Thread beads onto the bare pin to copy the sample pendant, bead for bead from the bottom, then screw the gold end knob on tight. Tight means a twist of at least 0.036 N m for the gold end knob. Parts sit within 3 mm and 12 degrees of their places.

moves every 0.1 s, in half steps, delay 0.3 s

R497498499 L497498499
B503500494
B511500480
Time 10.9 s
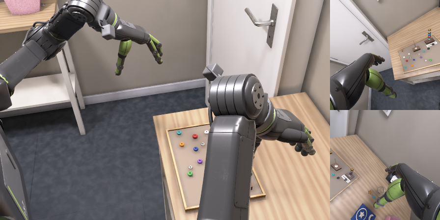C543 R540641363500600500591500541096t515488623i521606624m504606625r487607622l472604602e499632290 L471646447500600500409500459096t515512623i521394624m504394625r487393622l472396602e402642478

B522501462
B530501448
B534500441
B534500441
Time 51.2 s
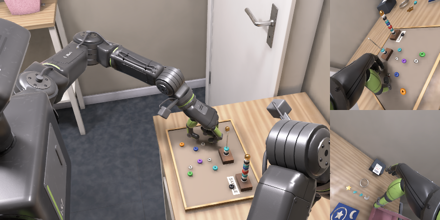C543 R559641331500600500599500517096t515488623i521606624m504606625r487607622l472604602e500632271 L515710435500600499407500536014t517473606i517432608m506456574r490460566l479461560e429655487

L499512498
L497526499
L497524499
L499510498
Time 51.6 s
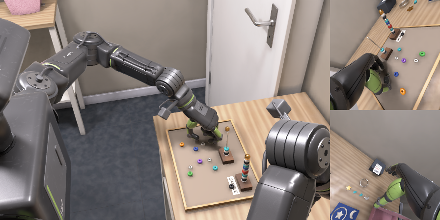C543 R559641331500600500599500517096t515488623i521606624m504606625r487607622l472604602e500632271 L515711436500600499407500536014t517473606i517432608m506456574r490460566l479461560e429655487

L499502498
hold
hold
Lt500495501i500504501
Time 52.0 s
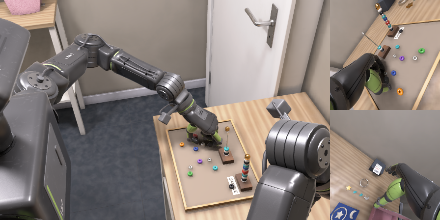C543 R559641331500600500599500517096t515488623i521606624m504606625r487607622l472604602e500632271 L515715436500600499407501536014t517473606i517433607m506456574r490460566l479461560e429657486

hold
Lt500496500
Lt500498500i500505500
Li500505500
Lt500503500i501505500
Lt500504500i501505500
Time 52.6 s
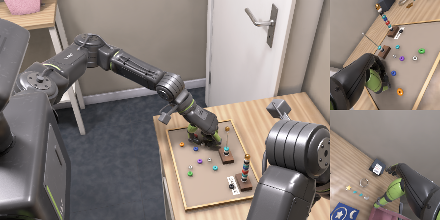C543 R559641331500600500599500517096t515488623i521606624m504606625r487607622l472604602e500632271 L515715435500600499407501536008t517469607i518436608m506456574r490460566l479461560e429657486

Li500505500
Li500504500
Li500504500
Li500504500
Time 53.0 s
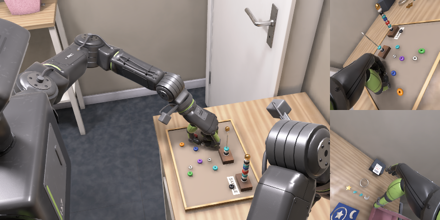C543 R559641331500600500599500517096t515488623i521606624m504606625r487607622l472604602e500632271 L515715435500600499407501536006t517470606i518441607m506456574r490460566l479461560e429657486

Li500504500
Lt500499500i500500501
Lt500496499i500502499m500500498r500500498l500500498
Lt500495499m500500497r500500497
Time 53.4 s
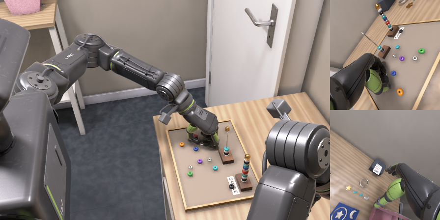C543 R559641331500600500599500517096t515488623i521606624m504606625r487607622l472604602e500632271 L515715435500600499407500536005t517472606i519446607m506456574r490460566l479461560e429657486

L497500499i501503499m500500497l501500497
L497498499i500501499l501500499
Lt500501501i499496500m500500501r500500501l501500500
L494486487500504500500t500504500i498489500m500500502r500500502l500500502
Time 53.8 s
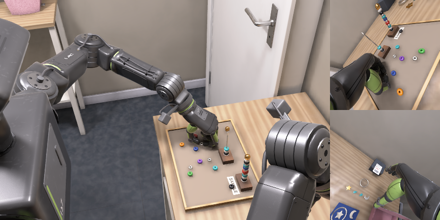C543 R558641331500600500599500517096t515488623i521606624m504606625r487607622l472604602e500632271 L515715435500600499407500536002t517469606i519446607m506456572r490460564l479461558e429657486

L484468468500506500500t500506500i499487500e505486502
L474462448500510500500m500500502r500500502l500500502
L464474431500516500500t500502500
L465484424500518500500
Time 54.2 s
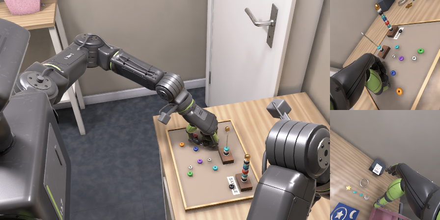C543 R559641331500600500599500517096t515488623i521606624m504606625r487607622l472604602e500632271 L514714435500600499407500537005t517469607i518442607m506456572r490460564l479461558e429657486

L468490431500516500500i499500500
L476496447500512500500
L482506464500508500500
L490510480500504500500
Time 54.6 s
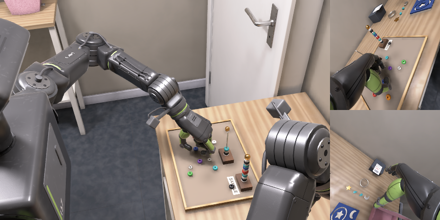C543 R558641331500600500599500517096t515488623i521606624m504606625r487607622l472604602e500632271 L508709421500600499411500546014t517474606i518432607m506456574r490460566l479461560e431656486

L496510493
L499506498
hold
hold
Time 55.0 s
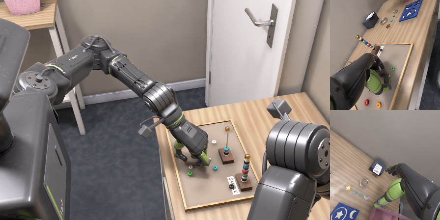C543 R559641331500600500599500517096t515488623i521606624m504606625r487607622l472604602e500632271 L504710413500600500414500552014t517474606i517433607m506456574r490460566l479461560e434658485

hold
L496512502
L496526502
L496524502
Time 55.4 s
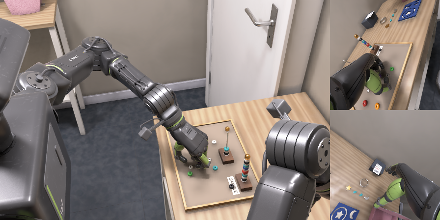C543 R559641331500600500599500517096t515488623i521606624m504606625r487607622l472604602e500632271 L504711413500600499414500552014t517474606i517433607m506456574r490460566l479461560e434659484

L498512501
hold
hold
Lt500495500i500504501
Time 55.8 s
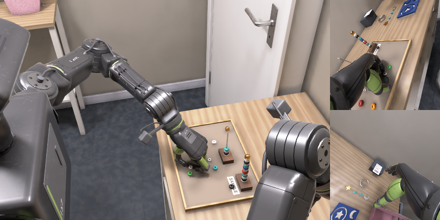C543 R559641331500600500599500517096t515488623i521606624m504606625r487607622l472604602e500632271 L504715413500600499414500552014t517474606i517433607m506456574r490460566l479461560e434660484

hold
Li500504500
L497502499i501505500
Lt500499500
Lt500503500i501504500
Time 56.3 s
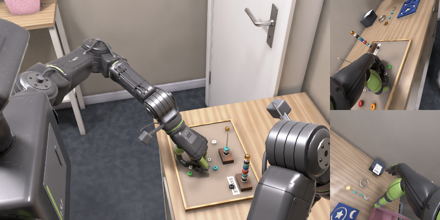C543 R559641331500600500599500517096t515488623i521606624m504606625r487607622l472604602e500632271 L504715413500600499414501552009t517470606i518436608m506456574r490460566l479461560e434660484

Li500504500
Li500504500
Li500504501
Li500504501
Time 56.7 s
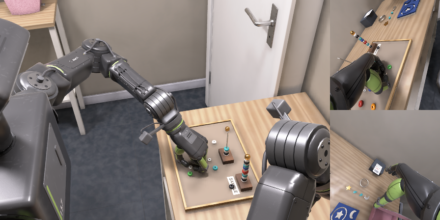C543 R558641331500600500599500517096t515488623i521606624m504606625r487607622l472604602e500632271 L504715413500600499414501552006t517470606i519440607m506456574r490460566l479461560e434660484

Li500504501
Lt500501500i501505500
Li501505500
Lt500498500i500501499r500500499
Lt500495499i500502498m500500497r500500497l500500497
Lt500494499
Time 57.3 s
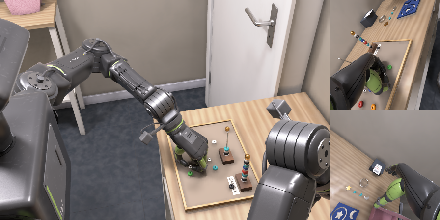C543 R559641331500600500599500517096t515488623i521606624m504606625r487607622l472604602e500632271 L504715413501600499414501552005t517472606i519446608m507456574r490460566l479461560e434660484

Lm500500497r500500497
Lt500498499m500500497r500500497l500500498
L500498500m500500497r500500497l500500498
L500490500m500500497r500500497l500499498
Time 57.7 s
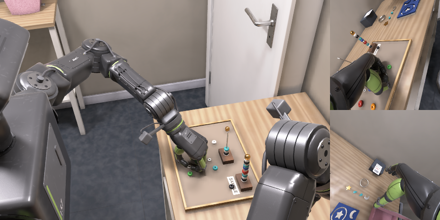C543 R558641331500600500599500517096t515488623i521606624m504606625r487607622l472604602e500632271 L504715413500600499414501552002t517469606i519446607m507456572r490460564l479461557e434660484

L508468503m500500497r500499497l501499498
L525438505i501505498m500500497l500499498
L538418510
L544412512m500499498r499499499l500499498
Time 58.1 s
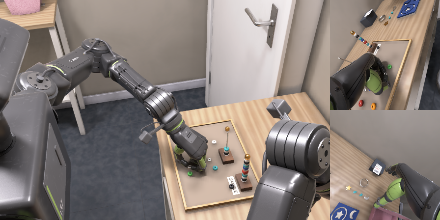C543 R559641331500600500599500517096t515488623i521606624m504606625r487607622l472604602e500632271 L504715414500600499414500552002t518468606i519446607m507456569r490460560l479460555e434660484

L545412514
L546414511
L548422512e539470488
L551434513
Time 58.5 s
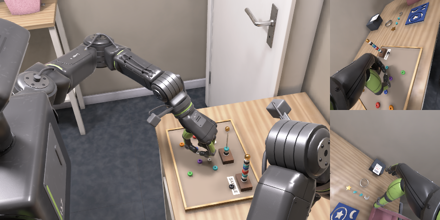C543 R559641331500600500599500517096t515488623i521606624m504606625r487607622l472604602e500632271 L512699416500600499414500552002t518468606i519446608m507456565r490459558l479459553e438655484

L551452513
L545478514
L535496512
L521504507
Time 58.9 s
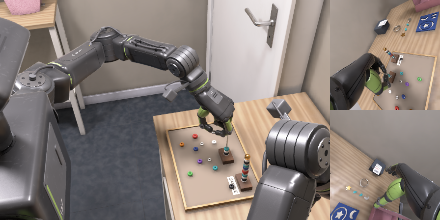C543 R559640331500600500599500517096t515488623i521606624m504606625r487607622l472604602e500632271 L522683419500600499414500552002t518468606i519446608m507455565r490459558l479459552e446649481

L509506505
L503506501
L500504500
L498502501
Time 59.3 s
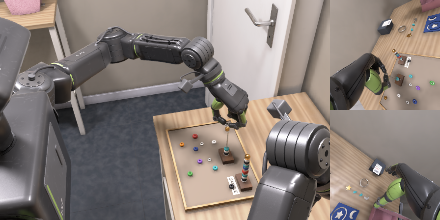C543 R559641331500600500599500517096t515488623i521606624m504606625r487607622l472604602e500632271 L530681421500600499414500552002t518468606i519446608m507455565r490459558l479459552e451649479

hold
hold
hold
L497508499
